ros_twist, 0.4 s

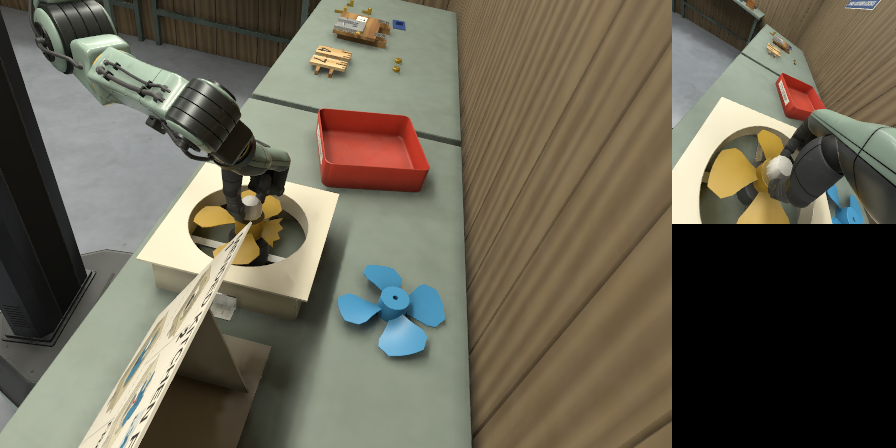R 495 -207 129, 0 0 -100, 47 88 0, 23, tips 19 27 149, 20 83 150, 8 54 76, -13 51 68. Camera 596 -814 657, 6 74 -67, 99 5 15

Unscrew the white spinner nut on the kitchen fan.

twist: {linear: {x: 0.000, y: -0.001, z: -0.001}, angular: {x: 0.00, y: 0.00, z: -1.50}}
gripper: {position: 0.030}
thumb: {thumb_x: -0.001, thumb_y: -0.016, thumb_z: 0.001}
index: {index_x: -0.003, index_y: 0.018, index_z: 0.001}
middle: {middle_x: 0.000, middle_y: 0.000, middle_z: 0.008}
ring: {ring_x: 0.000, ring_y: -0.002, ring_z: 0.008}
